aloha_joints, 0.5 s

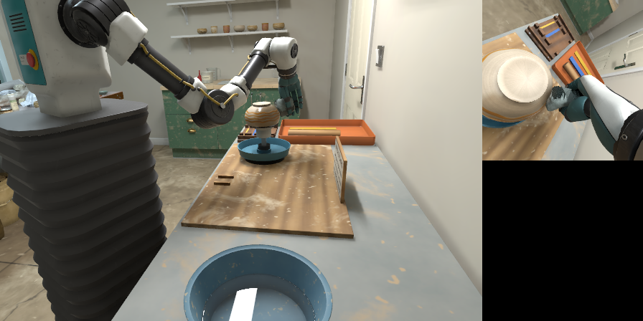R joints 34 24 91 30 -97 -36, 541 -374 174, -5 -27 -96, 82 54 -20, 0, tips 15 47 121, 22 59 125, 4 55 125, -13 51 122, -28 54 109. Torso joints 449. Base. Camera -406 -890 412, 73 58 -36, 60 -80 -5
[0.588, 0.411, 1.583, 0.519, -1.697, -0.630, 0.00, 0.015, 0.047, 0.121, 0.022, 0.059, 0.125, 0.004, 0.055, 0.125, -0.013, 0.051, 0.122, -0.028, 0.054, 0.109, 0.449, 0.000, 0.000, 0.000]

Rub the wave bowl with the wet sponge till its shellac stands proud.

[0.441, 0.564, 1.573, 0.737, -1.604, -0.392, 0.00, 0.019, 0.065, 0.111, 0.020, 0.043, 0.119, 0.004, 0.048, 0.121, -0.013, 0.051, 0.122, -0.028, 0.054, 0.109, 0.449, 0.000, 0.000, 0.000]
